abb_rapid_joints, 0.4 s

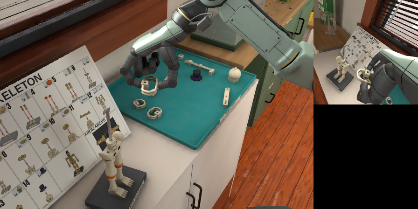R joints -12 -2 127 19 -89 0, 484 190 247, -9 25 -96, 92 39 1, 21, tips 22 29 129, 23 83 131, 8 54 76, -14 51 68. Torso joints 748. Camera 165 718 694, 38 -68 -63, -87 -49 0
MoveAbsJ [-12.0,-1.5,127.0,19.0,-89.3,0.1], vmax, fine, tool0;
g_MoveTo 20.7;
Set_thumb [22.4,28.6,128.8];
Set_index [23.0,83.0,130.6];
Set_middle [8.2,53.7,75.9];
Set_ring [-13.6,51.4,67.7];
Set_torso [748.2];

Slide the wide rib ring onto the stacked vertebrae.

MoveAbsJ [-27.9,3.8,128.6,1.2,-91.7,23.7], vmax, fine, tool0;
g_MoveTo 5.7;
Set_thumb [23.1,32.7,127.7];
Set_index [23.7,78.1,129.2];
Set_middle [8.2,52.9,76.5];
Set_ring [-13.5,51.0,67.9];
